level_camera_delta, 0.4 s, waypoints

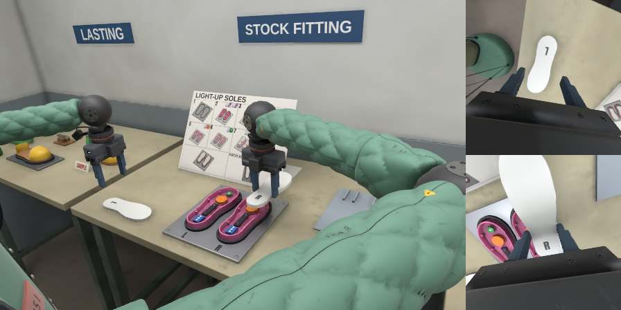R 49 487 805, 1 100 0, 78 -1 -62, 52. L -401 460 898, 0 100 0, 50 0 87, 71. Base. Camera 574, -3 42 91, 100 8 0

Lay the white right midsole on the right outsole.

R430513452500493501497 L500500500 B500500500
